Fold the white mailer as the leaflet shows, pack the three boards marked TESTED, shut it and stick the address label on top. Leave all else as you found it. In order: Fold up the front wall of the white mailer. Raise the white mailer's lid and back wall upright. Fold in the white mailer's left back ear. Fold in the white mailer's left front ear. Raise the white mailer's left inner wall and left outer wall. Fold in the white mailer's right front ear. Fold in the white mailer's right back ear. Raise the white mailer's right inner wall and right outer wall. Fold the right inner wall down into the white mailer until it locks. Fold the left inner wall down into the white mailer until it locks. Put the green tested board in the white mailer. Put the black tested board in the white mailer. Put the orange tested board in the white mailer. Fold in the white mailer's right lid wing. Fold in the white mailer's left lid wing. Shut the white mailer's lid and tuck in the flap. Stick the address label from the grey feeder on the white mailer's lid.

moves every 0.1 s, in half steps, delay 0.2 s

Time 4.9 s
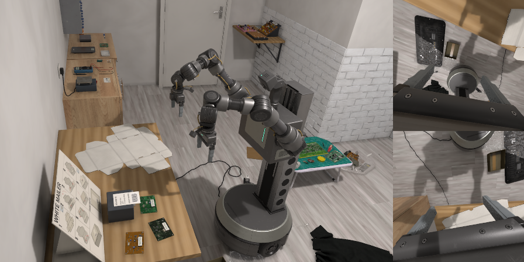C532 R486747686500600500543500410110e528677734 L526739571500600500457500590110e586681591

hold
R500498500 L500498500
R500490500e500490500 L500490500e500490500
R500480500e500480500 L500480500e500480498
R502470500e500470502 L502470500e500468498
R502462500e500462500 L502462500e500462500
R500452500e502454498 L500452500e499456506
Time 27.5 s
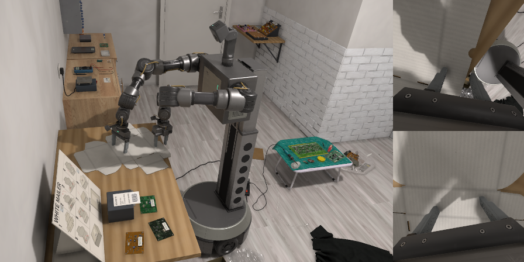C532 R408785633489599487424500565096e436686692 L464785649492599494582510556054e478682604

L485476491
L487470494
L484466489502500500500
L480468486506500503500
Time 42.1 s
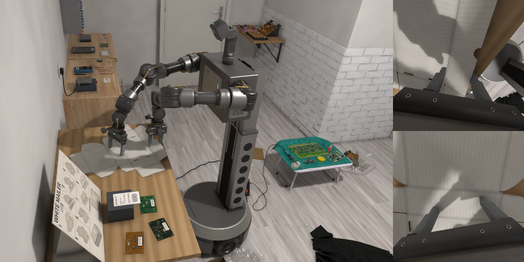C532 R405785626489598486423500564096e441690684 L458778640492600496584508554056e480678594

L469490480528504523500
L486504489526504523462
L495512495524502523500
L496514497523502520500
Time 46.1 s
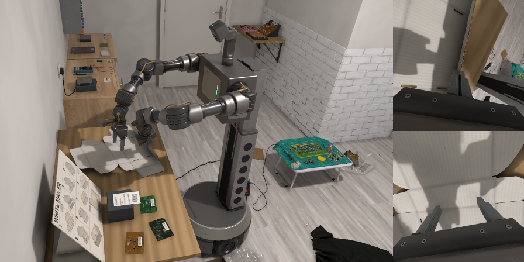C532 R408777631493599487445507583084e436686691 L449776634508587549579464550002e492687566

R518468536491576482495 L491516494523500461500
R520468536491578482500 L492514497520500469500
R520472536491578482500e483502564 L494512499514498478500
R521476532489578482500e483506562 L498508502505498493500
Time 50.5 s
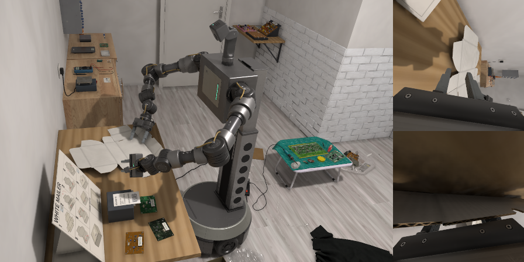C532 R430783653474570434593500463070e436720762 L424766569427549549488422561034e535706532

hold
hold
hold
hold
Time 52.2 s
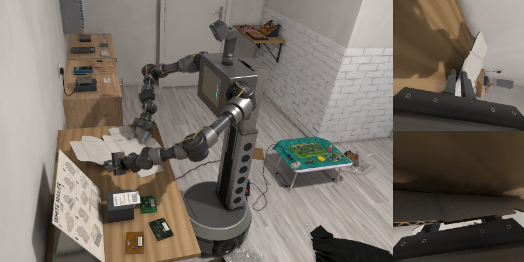C532 R429783654473570434592500462070e436721762 L402772581426547547483418555012e513714549

L551426533462544542500
L562430537457544545500e539444452
L570446543454544545503
L573458545452542544500
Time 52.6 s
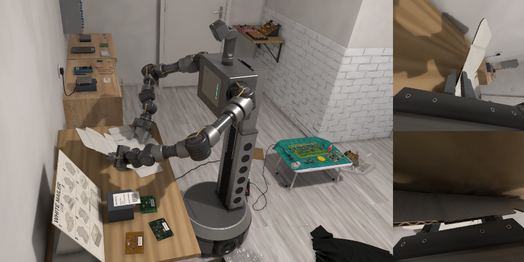C532 R429783654472570434592500461070e436721762 L408762588428542556514431570012e517709544

L575474548450542544500
L575486548445540545495
L571500547445536545500
L569512545443534545500e521476485
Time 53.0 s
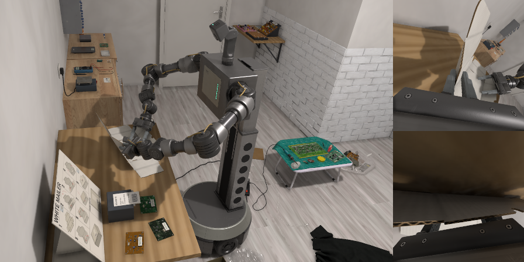C532 R429783654473570434593500462070e436721762 L423753597433540562554468578015e525699536

L566522542442530542500e514480490
L560530539440526542500e511494494
L554536538440526542500e504506499
L549538535440526540500e500514502
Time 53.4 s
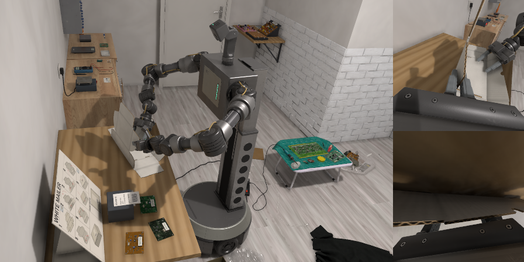C532 R429783654473570434593500462070e436720762 L437753606434544561573519566009e530693532

L543542532438524538500e495520505
L537542531441524536500e493526507
L523528520461518524500e493518507
L510516512482510511500
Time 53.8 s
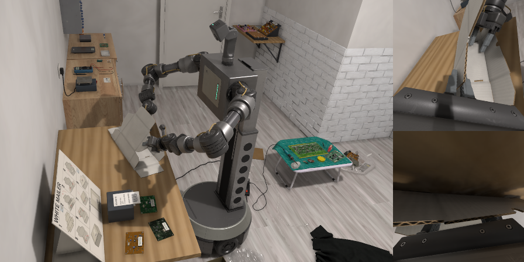C532 R429783654473570434593500462070e436720762 L448761612430549552570563535009e531696532

hold
L499506506
hold
L495502503505500495509
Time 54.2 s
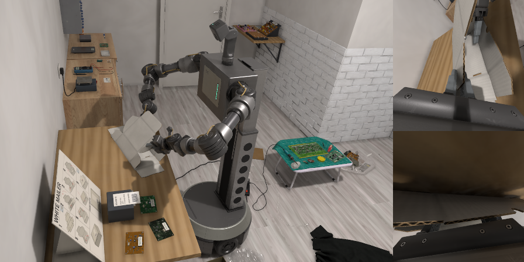C532 R430783654473570434593500463070e436720762 L452764615427549548563576517010e530699533

L483488495523494484500
L462470483543490475526
L439452467543498477500
L425446454533508488513e490462500
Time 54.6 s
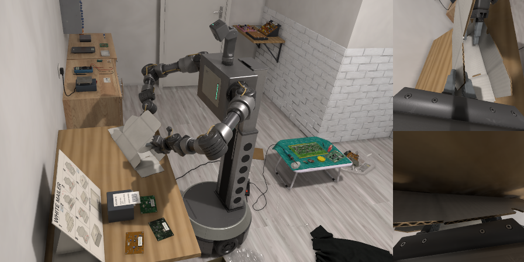C532 R430783654473570434593500463070e436720762 L451763614429549550566572523019e530698533

L427444440519510497500
L442448429510508500500
L486456420502504502500
L521466418493504505489
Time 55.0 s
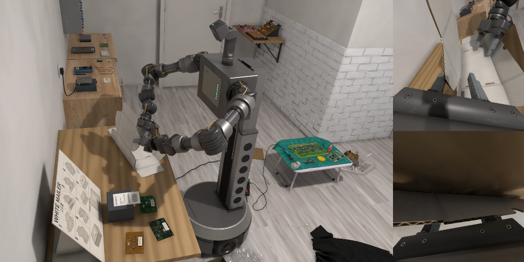C532 R430783654473570434593500463070e436720762 L438753606434543562573558537046e529691532

L522502433474512512500
L496538453454522516481e485472505
R501524504507500497500 L475562467444528518500e456480519
R501524504511500494500 L469566468442528518490e456496521
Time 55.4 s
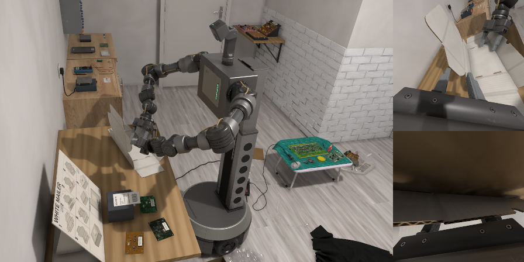C532 R430783654473570434593500463070e436720762 L439746590436544563572563530035e537686529

R502526502520500491500 L473566469444528518500e462504520
R502526502526500488500 L475562467444528518493e464512518
R502526502531500487500 L473564467444528518500
R502526502531500487500 L471564468444528518492
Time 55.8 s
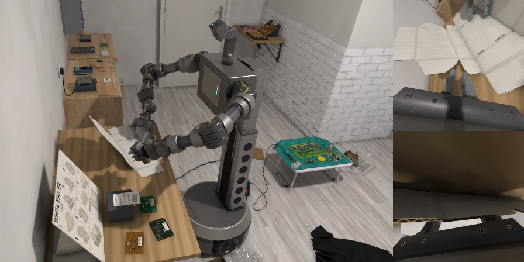C532 R430784654475574438593500463070e435718759 L434759584441559555564576488016e528684533

R502526502531500487500 L467564482448526519500e461518526
R502526502528498489500 L465560502454522516500e463538526
R502524502528498489500 L468552531472512509500
R502524502526498488500 L473536550
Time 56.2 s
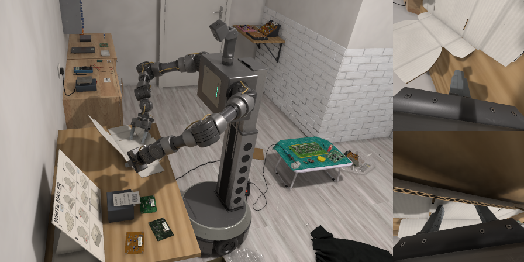C532 R430784653481586453592500462070e430711746 L429771578441570541547571448000e520687537

R502524502520500491500 L483522540498500500500
L491508515
hold
hold
